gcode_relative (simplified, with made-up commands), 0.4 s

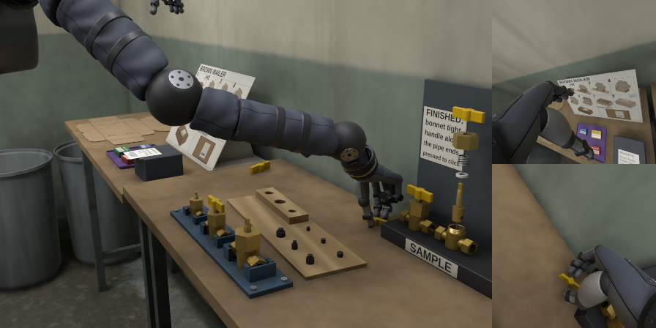R 370 -745 18, 7 -12 -99, 97 -21 9, 28, tips 15 25 124, 24 68 125, 6 69 125, -10 40 66, -21 39 60. L 580 -94 427, 0 0 -100, -100 0 0, 96, tips 15 12 123, 21 -106 124, 4 -106 125, -13 -107 122, -28 -104 102. Base. Camera -624 -1000 448, 83 47 -30, 48 -88 -3

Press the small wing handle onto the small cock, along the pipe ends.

T1 G91 G1 X0.0 Y0.0 Z0.0 A0.0 B0.0 C0.0 S13.9
T1 M100 (thumb) 0.0 6.8 0.0
T1 M100 (index) 0.1 -9.4 0.1
T1 M100 (middle) 0.0 -8.5 0.1
